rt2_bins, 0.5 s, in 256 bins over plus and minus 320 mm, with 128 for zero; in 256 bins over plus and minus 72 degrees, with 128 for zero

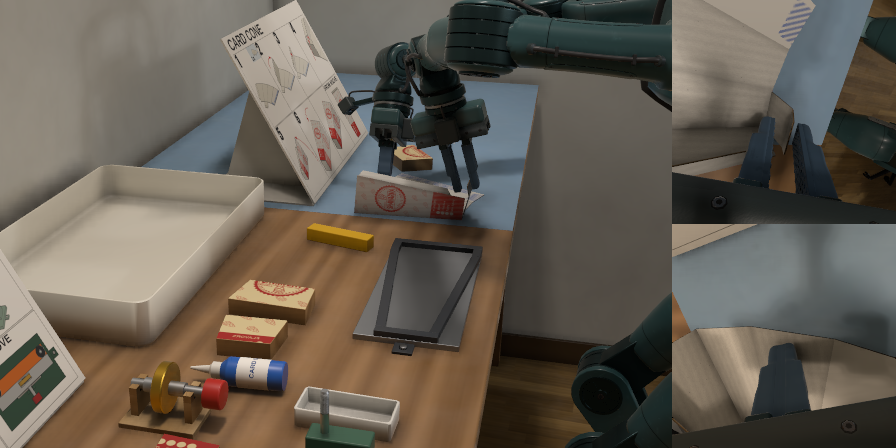R 556 -53 795, -2 42 -91, 6 -90 -42, 0. L 408 8 836, -30 -2 -96, -95 -5 30, 17. Base. Camera 196 1377 1317, 27 -89 -37, -95 -30 1

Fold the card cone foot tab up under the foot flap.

0 128 128 128 128 128 128 255 127 128 134 129 112 128 215 128 128 128
